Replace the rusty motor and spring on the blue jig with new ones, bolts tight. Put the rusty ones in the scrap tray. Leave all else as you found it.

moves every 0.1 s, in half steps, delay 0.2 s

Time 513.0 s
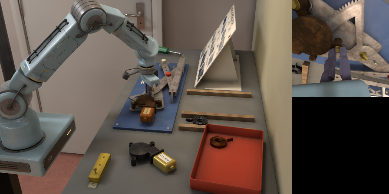C528 R498676592500600500458500591009e453576543

R500500500500494500500
R498500499500456500500e508506483
R496500499500412500500
R496500499500394500500
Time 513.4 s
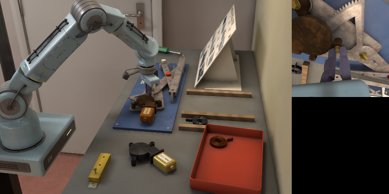C528 R498676592500600500453500588009e454577542

R496500499500392500500
R497500498500392500500
R497500498498394499500e515514471
R498500496498394499500e520520465
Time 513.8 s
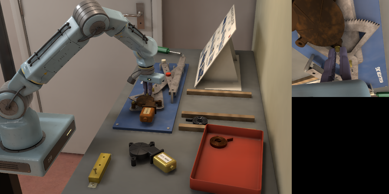C528 R497676591499600500404499529009e457579536

R498500496500396500500
R499500494500400500500
R501500496500408500500
R501500496500424500500
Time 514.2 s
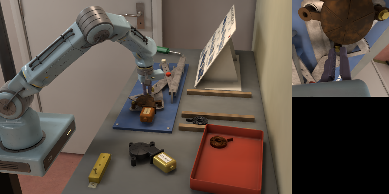C528 R496675590500600500412500452009e460583530

R501500498500456500500e506510489
R500500500500486500510
hold
R500500503500510500500
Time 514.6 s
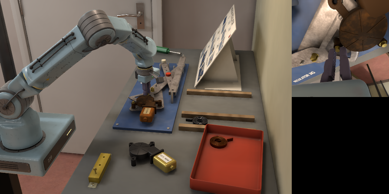C528 R496675590500600500443500418009e461584527

R500500503500548500500
R499500504500584500500
R498500506500602500492e490486520
R501500506500604500500
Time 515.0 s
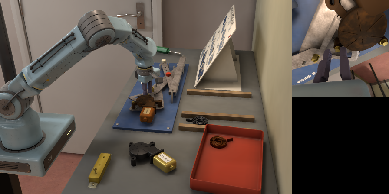C528 R496675590500600500425500434019e460583530

R503500505500606500500
R503500505500606500500
R505500504500604500500e489488524
R505500504500604500500
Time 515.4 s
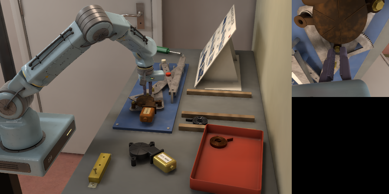C528 R497676591499600500400499497011e458581534

R506500502500606500500
R507500501500600500500e490492520
R507500498500572500500
R502500497500538500488
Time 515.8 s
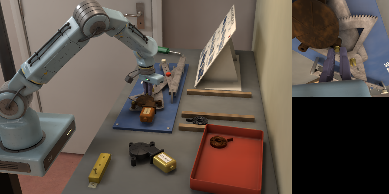C528 R498676592500600500435500576011e455577540

R501500498498516499500
hold
hold
hold
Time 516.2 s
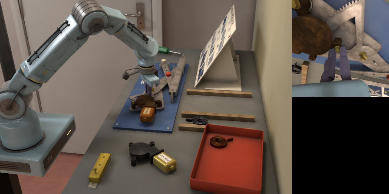C528 R498676592500600500458500591009e454577541

hold
R500500500500492500500
R498500499500452500500
R496500499500410500500
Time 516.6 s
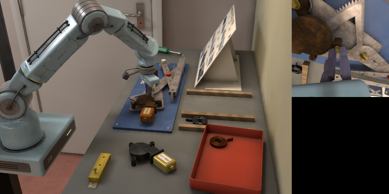C528 R498676592500600500457500590009e454577541

R496500499500394500500
R496500499500392500500e517516472
R495500496500392500500
R497500495500394500500e516518470
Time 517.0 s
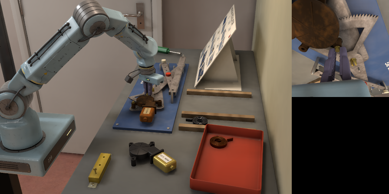C528 R497676592500600500416500555009e456578538

R498500496498394499500e519522469
R498500496498394499500
R499500494498400499500
R501500496498410499500
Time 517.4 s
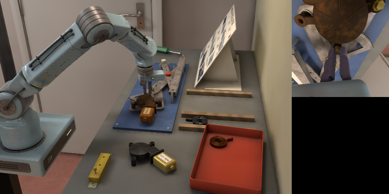C528 R496675591500600500403500477009e460582531

R501500496498428499500
R501500498498462499500
R500500500498488499510
hold
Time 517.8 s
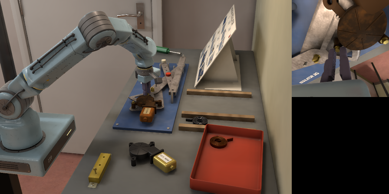C528 R496675590500600500441500419009e462585527

R502500501500512500500
R500500503500552500500e498496506
R499498504500586500500
R498500506500598500492
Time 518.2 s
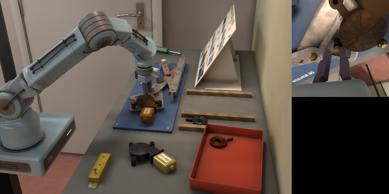C528 R496675590500600500436500423019e461584528

R501500506500600500500
R503500505500602500500e490488520
R503500505500606500500
R503500505500606500500
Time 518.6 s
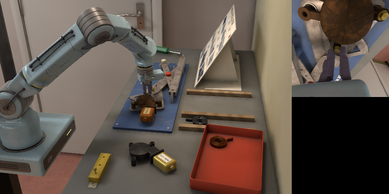C528 R496675591499600500403499477011e460582531

R505500504498606499500
R507500501500606500500e491490521
R508500499500600500500
R507500498500570500500
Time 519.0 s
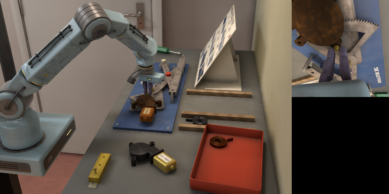C528 R497675592500600500416500554011e457579537

R503500500500538500488
R501500498500514500500
hold
hold
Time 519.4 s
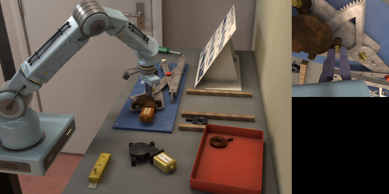C528 R498675592499600500458500591009e455578540

R501500498500500500500
hold
hold
hold
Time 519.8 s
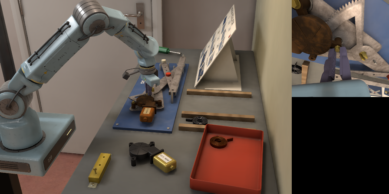C528 R498675592499600500458500591009e455578540

R498500499498454499500
R496500499498410499500
R494500498500394500500e515514471
R494500498500392500500
R495500496500394500500e516520470
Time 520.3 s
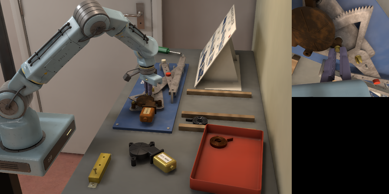C528 R498675592500600500431500572009e456579538

R497500495500396500500
R498500496500398500500e514518473
R499500494500398500500
R499500494500398500500e513516477
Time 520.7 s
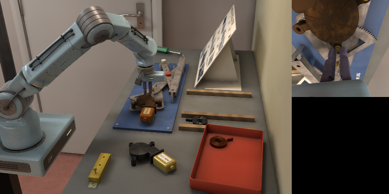C528 R497675591500600500400500499009e460582531

R501500496500406500500
R501500496500422500500
R501500498498454499500
R503500500500484500510
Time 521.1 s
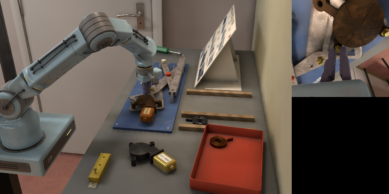C528 R496675590500600500427500431009e462585526

hold
R502500501498508499500
R500500503498544499500
R499500504500580500500
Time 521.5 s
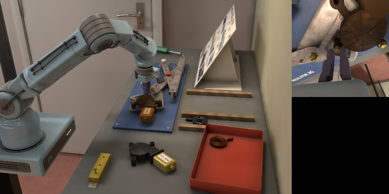C528 R496675590499600500443500418017e463586525

R498500506500598500492e490488515
R499500507501602498500
R502500504500602500500
R503498505500604500500
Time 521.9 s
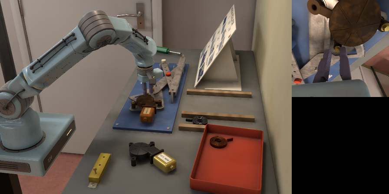C528 R496675591499600500410500456017e461584528

R505500507500606500500e490488523
R505500504500604500500e491490521
R507500501500604500500
R507500501500604500500
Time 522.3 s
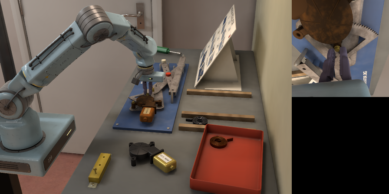C528 R497675592499600500409499542011e458581534

R506500499500578500500
R504500498500544500488
R501500498500520500500
hold
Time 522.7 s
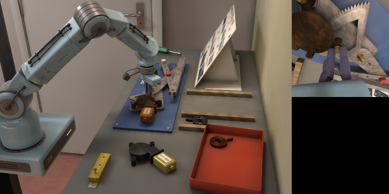C528 R498675592500600500450500587011e456579538

hold
R500500500498496499500
R498500499498462499500e507508488
R496500499500420500500
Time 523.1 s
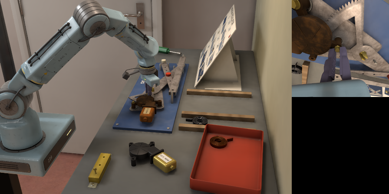C528 R498675592500600500458500591009e456578539

R496500499500398500500
R494500498500392500500
R495500496500392500500e519520469
R495500496498396499500
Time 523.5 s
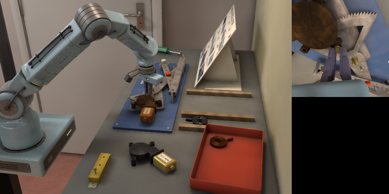C528 R498675592500600500420500560009e458580535

R498500496500398500500
R498500496500398500500e512516479
R499500494498398499500
R501500496498404499500
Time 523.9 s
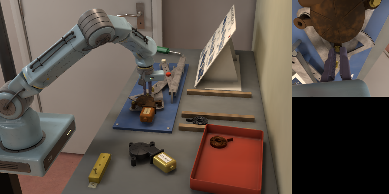C528 R496675591500600500403500475009e461585528

R501500496498416499500
R501500498498448499500e507510491
R501500498498480499510
hold
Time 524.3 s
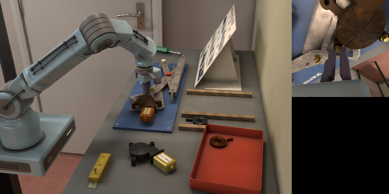C528 R496675590500600500439500421009e463587525

R502500501500502500500
R500500503500536500500e481474531
R499500504500580500500e459446562
R498498506500604500492
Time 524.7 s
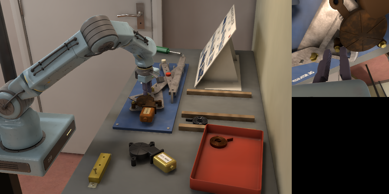C528 R496675590499600500439500420019e462585527

R502498507500608500500
R505500504500594500500
R502500504500568500500
R503500502500540500488
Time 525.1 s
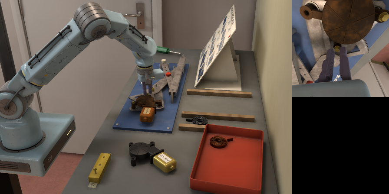C528 R497675591499600500403499475011e457579535

hold
R501502498498502499500
hold
hold
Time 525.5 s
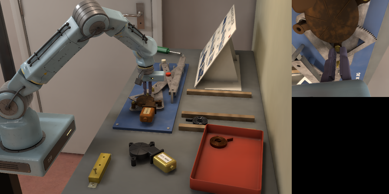C528 R497675591499600500400499509009e456578538

hold
R501502498500478500500
R500502497500436500500
R498502496500404500500
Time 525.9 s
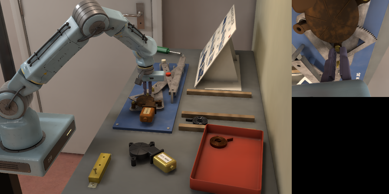C528 R497675591500600500400500509009e456578538

R499502494500392500500
R499502494500400500500
R501502496500418500500
R502502497500444500500
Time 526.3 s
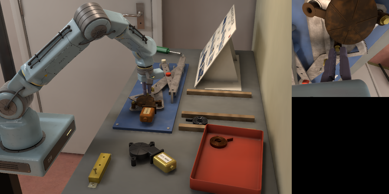C528 R496675591500600500414500450009e457580534

R501502498500474500500
R503502500500492500510
R502502501500498500503
R502502501500520500500e492490514
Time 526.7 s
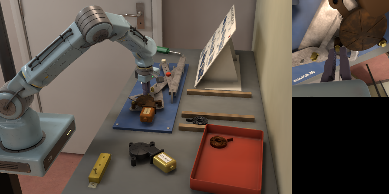C528 R496675590500600500442500418009e459581531

R500500500500562500500
R499498502498594499500
R502500501500606500500
R503500502501602498500
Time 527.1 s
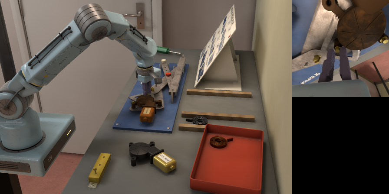C528 R496675590499600500426500433012e457579533

R502500501500578500500
R502498501500550500488
R503500500500524500500
hold
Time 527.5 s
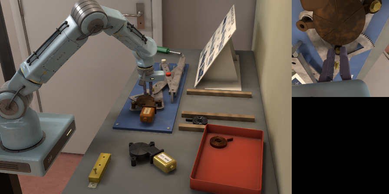C528 R497675590500600500400499502012e454576539

hold
hold
hold
R501500498498492499500
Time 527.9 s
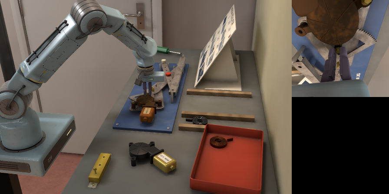C528 R497675590499600500400499509009e454576540

R501500498498454499500
R502500497500414500500
R502500497500414500500
R502500497500432500500
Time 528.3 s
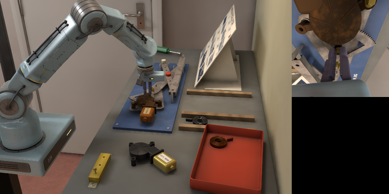C528 R497675590500600500401500486008e455577537

R501500498500458500500
R501498498500484500500
R501496498
R501492498
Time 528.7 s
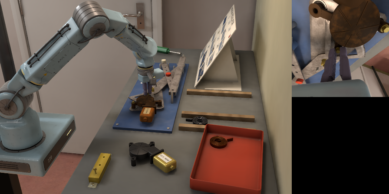C528 R497675590500600500415500447008e456578535

hold
R502490501
hold
hold
R501496498
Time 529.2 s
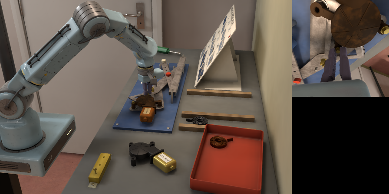C528 R497675589499600500416499446008e456578535

R501500498501500498510
R501502498500500500503
R500502500500506500500
R499502504500542500500
R497500508500582500500
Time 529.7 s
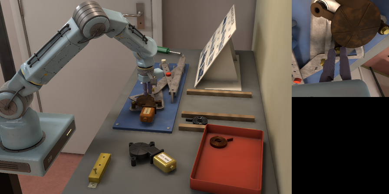C528 R497675589499600500416499446012e456578535

R497500510501602498500
R503500510501610498500
R505500507500592500500
R505500504499564502488
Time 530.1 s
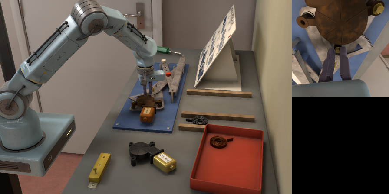C528 R497675591500600500400500505012e453576541

R503500502500534500500
R502500501500514500500
hold
hold
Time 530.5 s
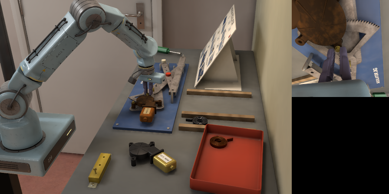C528 R497675592500600500410499544012e452575544

hold
hold
hold
hold
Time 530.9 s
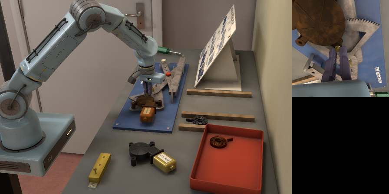C528 R497675592499600500411499546008e452575544

R498500499500472500500
R497500498500428500500
R495500496500402500500
R495500496500396500500e516512467
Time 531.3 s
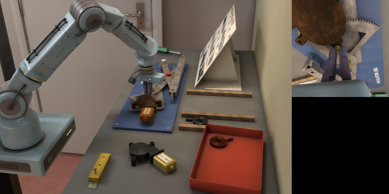C528 R497675592499600500408499538008e453575544

R497500495500396500500
R499500494500396500500
R499500494500406500500
R501500496500424500500
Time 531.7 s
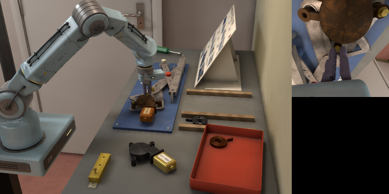C528 R496675591499600500407500463008e456578537

R500500497500452500500
R501500498500480500510
R500500500500496500504
hold
